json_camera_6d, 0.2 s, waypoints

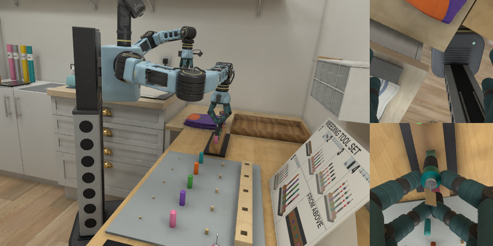R 150 -12 1162, -6 95 30, 92 17 -35, 14, tips 18 -15 130, 19 15 130, -19 7 128, -19 -6 128. L 4 -285 1492, -7 95 29, 21 30 -93, 112, tips 19 66 131, 19 -66 131, -19 -66 131, -19 66 131. Base. Camera 466, 6 -95 -29
{"right": {"position": [0.150, -0.012, 1.162], "rotation": [0.384, -0.251, 0.889, 0.921, 0.168, -0.350], "gripper": 0.014, "thumb": [0.018, -0.015, 0.130], "index": [0.019, 0.015, 0.130], "middle": [-0.019, 0.007, 0.128], "ring": [-0.019, -0.006, 0.128]}, "left": {"position": [0.004, -0.285, 1.492], "rotation": [0.976, 0.002, 0.217, 0.206, 0.301, -0.931], "gripper": 0.112, "thumb": [0.019, 0.066, 0.131], "index": [0.019, -0.066, 0.131], "middle": [-0.019, -0.066, 0.131], "ring": [-0.019, 0.066, 0.131]}, "base": [0.000, 0.000, 0.000]}

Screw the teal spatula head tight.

{"right": {"position": [0.142, -0.015, 1.170], "rotation": [0.874, -0.090, 0.478, 0.482, 0.286, -0.828], "gripper": 0.000, "thumb": [0.018, -0.008, 0.128], "index": [0.019, 0.003, 0.126], "middle": [-0.019, 0.003, 0.126], "ring": [-0.019, -0.003, 0.126]}, "left": {"position": [0.004, -0.285, 1.492], "rotation": [0.976, 0.002, 0.217, 0.206, 0.302, -0.931], "gripper": 0.112, "thumb": [0.019, 0.066, 0.131], "index": [0.019, -0.066, 0.131], "middle": [-0.019, -0.066, 0.131], "ring": [-0.019, 0.066, 0.131]}, "base": [0.000, 0.000, 0.000]}
